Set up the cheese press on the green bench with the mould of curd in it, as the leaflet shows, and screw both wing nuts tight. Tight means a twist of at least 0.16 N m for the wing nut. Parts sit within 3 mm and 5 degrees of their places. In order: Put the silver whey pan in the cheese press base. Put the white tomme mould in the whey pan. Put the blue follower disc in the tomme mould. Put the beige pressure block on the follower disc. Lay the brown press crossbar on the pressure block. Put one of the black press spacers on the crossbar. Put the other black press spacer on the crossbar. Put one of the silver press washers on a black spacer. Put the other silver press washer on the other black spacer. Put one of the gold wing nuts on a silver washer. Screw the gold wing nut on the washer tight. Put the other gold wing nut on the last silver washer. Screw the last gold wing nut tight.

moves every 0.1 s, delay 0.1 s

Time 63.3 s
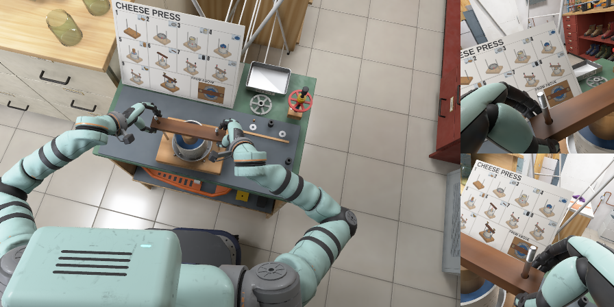C573 R495722332452587515521494598036t513514605i518563606m503563605e571714268 L443722343550586494479505402036t513485605i518436605m503436605e355707286

R519489495t500495500i500507500m500506500 L482488502
R516491495t500497500i500505500 L484490502
R509494497 L491494501t500501500i500499500
hold
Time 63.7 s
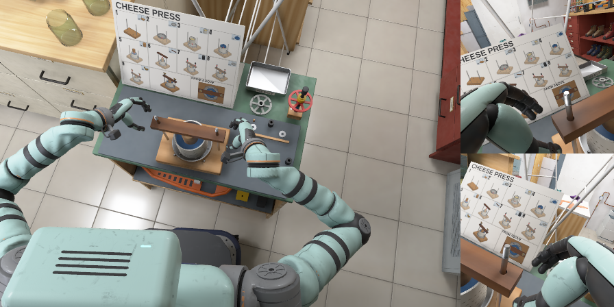C573 R501718331452587515521494598046t513510605i518569606m503568605e576710264 L437718344550586494479505402046t513490605i518431606m503431605e350703284

hold
hold
hold
Rt500498500i500503500m500496499
Rt500492501i498509501m500485491
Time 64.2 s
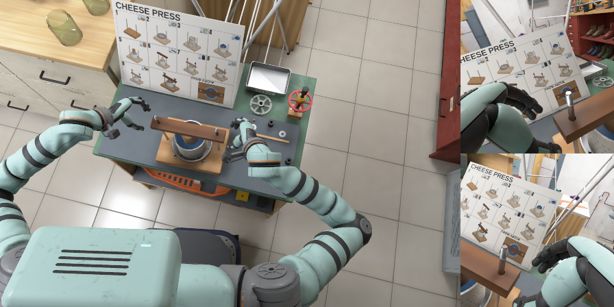C573 R501718331452587515521494598047t513510605i518569606m503568605e576710264 L437718344550586494479505402046t513490605i518431606m503431605e350703284

Rt500485500i496515500m501473476
Rt500483498i496515498m502474465
Rt500488498i497510497m501486470
Rm501495482
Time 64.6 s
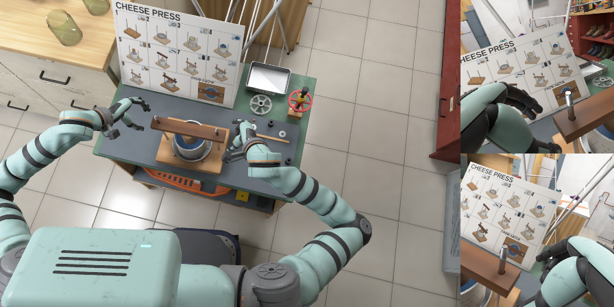C573 R501718331452587515521494598056t513494604i514586605m505539575e576710264 L437718344550586494479505402046t513490605i518431606m503431605e350703284

hold
Rt500499500m500499497
hold
R501500500t500502501i500497501m500500499 L498498500
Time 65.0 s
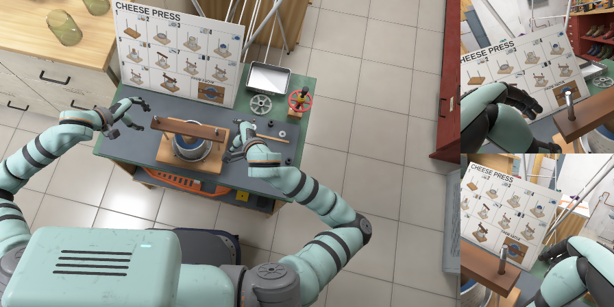C573 R501718331452587515521494598059t513489603i513586605m505537563e576710264 L437718344550586494479505402046t513490605i518431606m503431605e350703284

R508505503500502501500t500508501i500492500 L489498502503499502500
R516511507500505501500t500512501i500489500 L479499504506499503500
R526518511500508501500t500512500i500491499 L466498508509499504500
R534524514500510502500t500511500i500490500 L456498511511499506500e481495477
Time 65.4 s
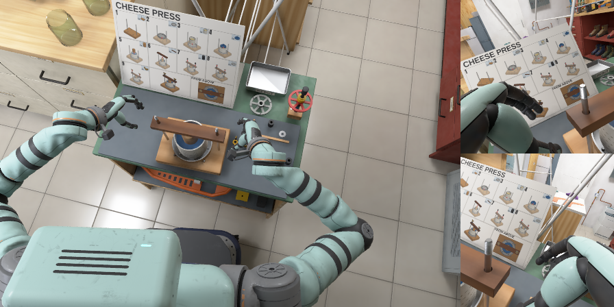C573 R508724334452586518528495596042t513501605i513574605m505537563e578711259 L428718347547588502480513403046t513490605i518431606m503431605e345701279

R538527516499511502500t500512500i500488500 L451498512512499507500e482495475
R539528518499512502500t500513500i500489500 L450499512512498506500
R538529518500513502500t500510500i500495500 L450499513513498506500
R536530518500512502500t500499500i500497500 L451499513513499507500
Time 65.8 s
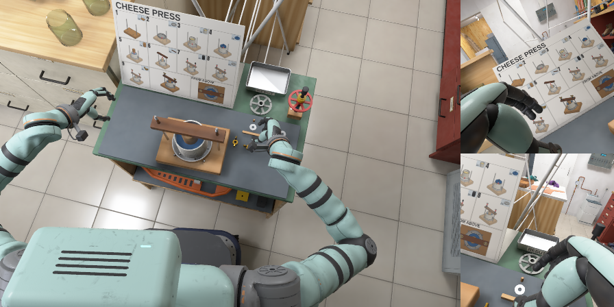C573 R525737342453584525544498590022t513515605i513562605m505537563e579715250 L405718354538590520480529406046t513490605i518431606m503431605e337698268

R534529518500512502500t500505499i500491498m500500498 L455499511511499506500
R531527517500511502500t500502500i500499500m500500499 L461499510510498505500
R524522513500509501500t500505499i500496499 L472499507507499504500
R516516509500507500500t501511498i501491498m500500498 L482499504505499503500
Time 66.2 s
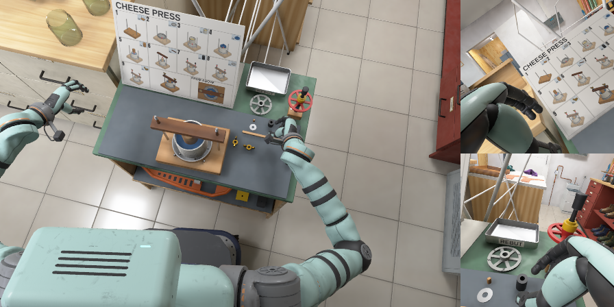C573 R538749350454583532557500582017t513518604i513558605m505537561e577718249 L388718360531589533478541411046t513490605i518431606m503431605e333694261

R507511507t500501500i500502500m500500501 L491499502
R501507505501501500500
R499503502t499495501 L500498499
R499500500i499503501
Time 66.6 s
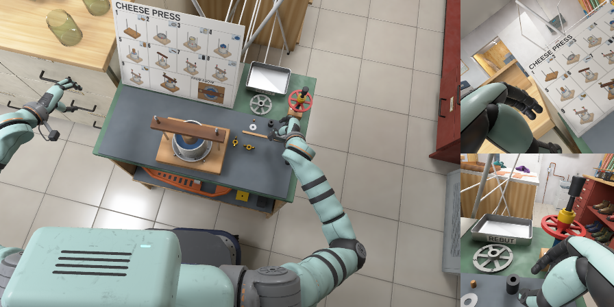C573 R540753352455583533560500580016t513519604i513559605m505537562e575720249 L386718360530589535478542412046t513490605i518431606m503431605e333694260

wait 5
R501498499 L501498499
hold
hold
hold
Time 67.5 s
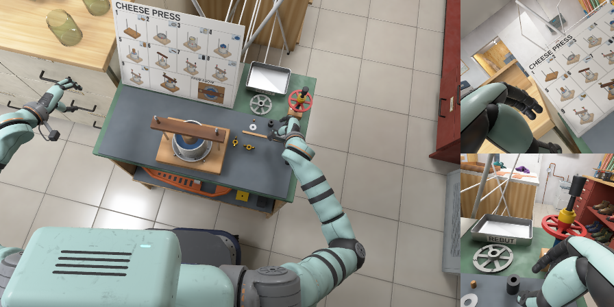C573 R540753352455583534560500580018t513518604i513561606m505537562e574720249 L386718360530589535479542412046t513490605i518431606m503431605e333694260

R497503504500501500500
R493508509
R491512511
R490513511t500503500i500496500
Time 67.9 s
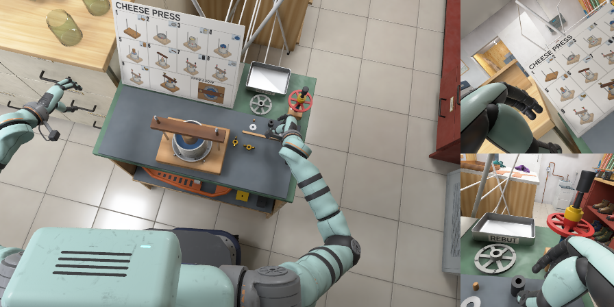C573 R538756356456583534560500580018t513518604i513561606m505537562e571723253 L386718360530589535479542412046t513490605i518431606m503431605e333694260

R494512507t500505500i500493500
R498510502t500505500
R500505499t500504500i500493499
Rt500504500i501493500
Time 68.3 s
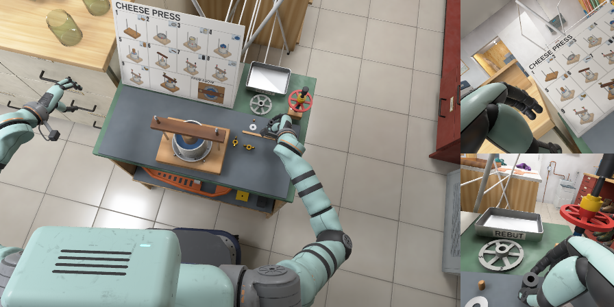C573 R536761358456583534560500580010t513523604i513554606m505537562e568725254 L386718360530589535479542412046t513490605i518431606m503431605e333694260

hold
Rt500501500i500498499
Rt501505498i501494497m500500499
Rt501507498i501492497m500500497
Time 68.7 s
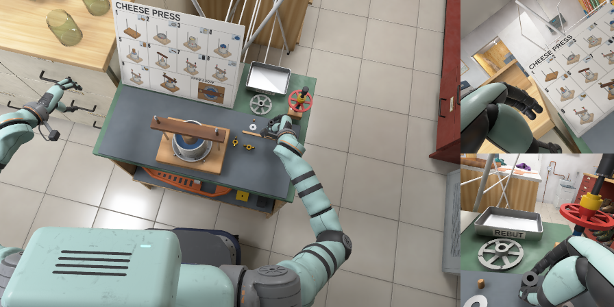C573 R536761358456583534560500580008t513524604i513552605m505537562e568725254 L386718360530589535479542412046t513490605i518431606m503431605e333694260

hold
Rt500508498i501492498m500500497
R500497499m500500497
R500491499t500507499
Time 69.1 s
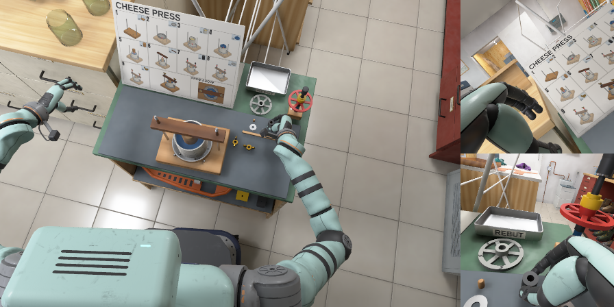C573 R536761358456583534560500580007t513525604i513551605m505537558e568725254 L386718360530589535479542412046t513490605i518431606m503431605e333694260

R500484499i501493498m500500497
R497482498500499500500t501506499
R491481497500497500500t501507498m500500498
R480474496500494501500m500500498
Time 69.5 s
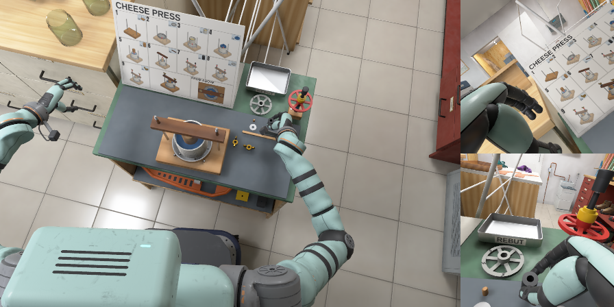C573 R534754357455583533559500581007t513524605i513551605m505537556e569723255 L386718360530589535479542412046t513490605i518431606m503431605e333694260

R470465494500491501500
R464462493500490500500
R461463493500490500500
R458465493500489500500e495490523
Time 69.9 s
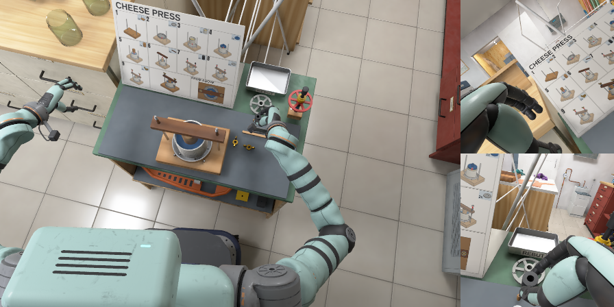C573 R519739355451583527547500588007t513524604i513551605m505537554e569720261 L386718360530589535479542412046t513490605i518431606m503431605e333694260

R456468493500489500500
R454470492499489500500
R453471492499489501500
R453471492500489501500
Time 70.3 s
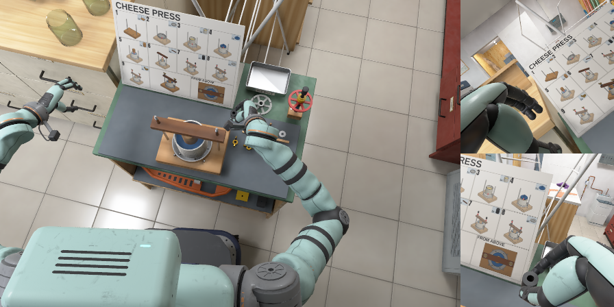C573 R498726352447583518532500595007t513524604i513551605m505537554e563717273 L386718360530589535479542412046t513490605i518431606m503431605e333694260

R454471491500489500500
R454471490500489500500
R455470489500489501500
R456470488500489501500
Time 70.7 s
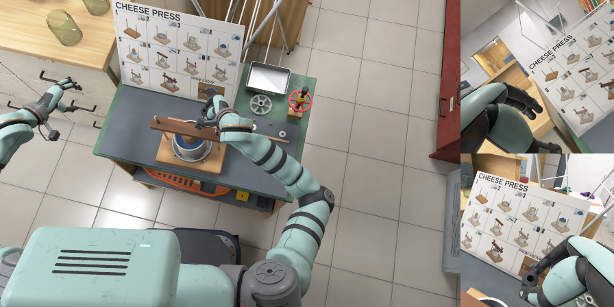C573 R477714348445583509516500599007t513524604i513551605m505537554e554712285 L386718360530589535479542412046t513490605i518431606m503431605e333694260

R455472488500489500500
R454476490500490500500
R455480490500490501500
R463485491500492501500
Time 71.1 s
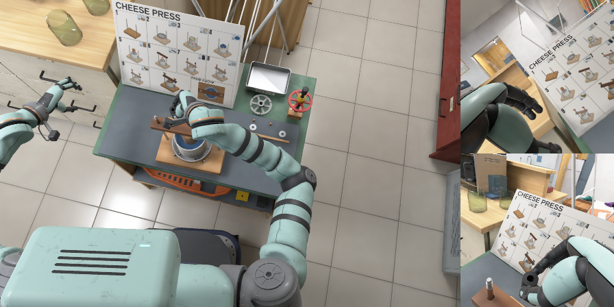C573 R456704344444583500500500600007t513524604i513551605m505537554e541705296 L386718360530589535479542412046t513490605i518431606m503431605e333694260

R474490494500494501500
R486497496
R495502498
R500502499
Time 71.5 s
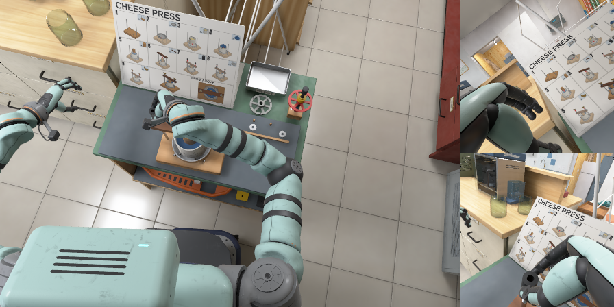C573 R448702343444583497495501600007t513524604i513551605m505537554e535704298 L386718360530589535479542412046t513490605i518431606m503431605e333694260

R501500499501499500500t502506498i501494498
hold
hold
R502500498
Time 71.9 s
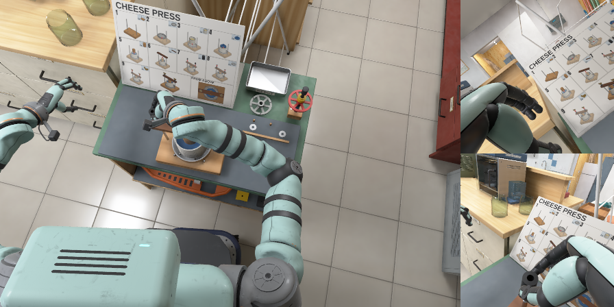C573 R448703343444583497494500600007t514524604i513551605m505537554e535704298 L386718360530589535479542412046t513490605i518431606m503431605e333694260

R502502498
R501502498
R501502498
R501502499
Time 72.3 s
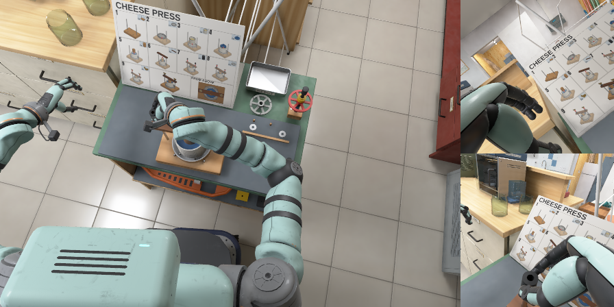C573 R448704342444583497494500600007t514524604i513551605m505537554e535705297 L386718360530589535479542412046t513490605i518431606m503431605e333694260

R501502499
R501502499
R501501499
hold
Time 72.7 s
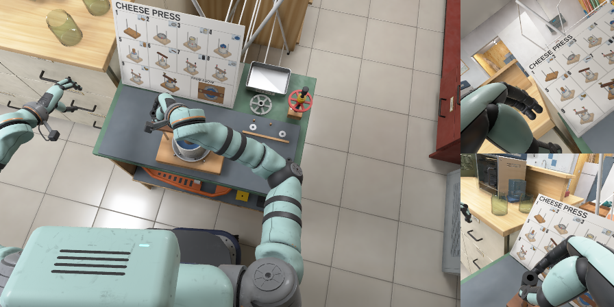C573 R448706342444583497494500600007t514524604i513551605m505537554e535706297 L386718360530589535479542412046t513490605i518431606m503431605e333694260

R501499498
hold
hold
Rt500506499
hold
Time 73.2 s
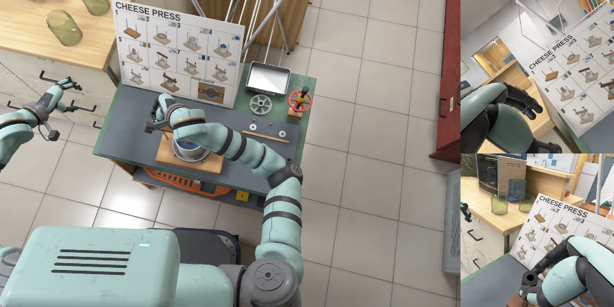C573 R448706342444583497494500600007t514524604i513551605m505537554e535706297 L386718360530589535479542412046t513490605i518431606m503431605e333694260

hold
R502498498
hold
hold
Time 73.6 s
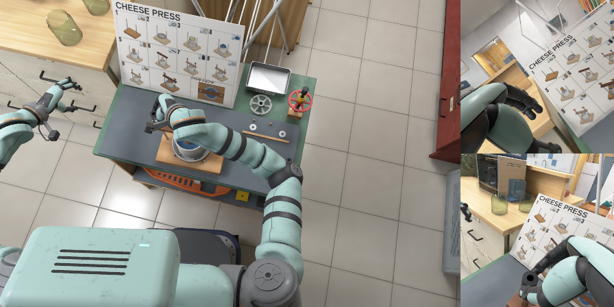C573 R448706342444583497494500600007t513524604i513551605m505537554e536706297 L386718360530589535479542412046t513490605i518431606m503431605e333694260

hold
R501503498
R501508498
R501511499
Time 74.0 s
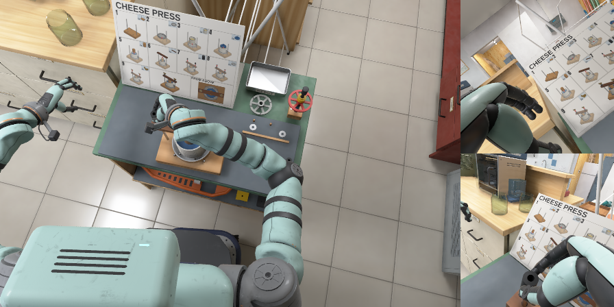C573 R448708342444583497494500600007t513525604i513552605m505537554e536708296 L386718360530589535479542412046t513490605i518431606m503431605e333694260

R501512499
R501512498
R501512498
R501511499
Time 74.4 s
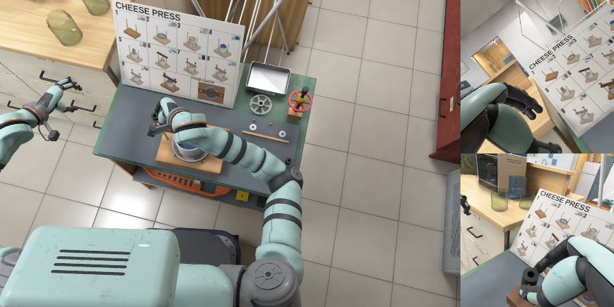C573 R448713342444583497494500600007t514525604i513552605m505537554e536711294 L386718360530589535479542412046t513490605i518431606m503431605e333694260

R501509499t499504499i501494498
R501505498t499500500i500501500m500500501
Rt500496501i499506501
Rt500495501i499506501
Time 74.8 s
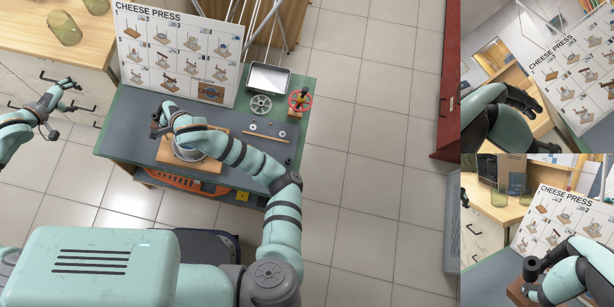C573 R448716342444583497494500600003t513528603i514550604m505537555e537712292 L386718361530589535479542412046t513490605i518431606m503431605e333694260

Rt500494501i499507501m500500502
Rt500493500i500507500
Rm500500502
Rt500497500m500500502
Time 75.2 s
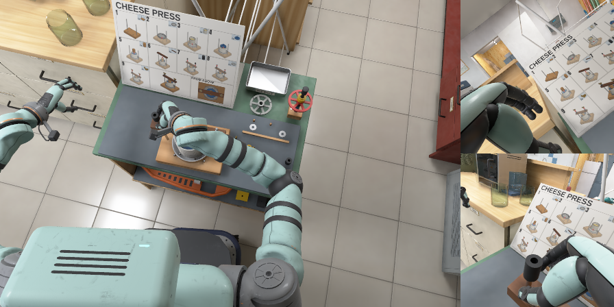C573 R448716342444583497494500600016t513520604i513559605m505537557e537712292 L386718360530589535479542412046t513490605i518431606m503431605e333694260

Rm500500505
R501493499
R501484499
R501478499m500500502
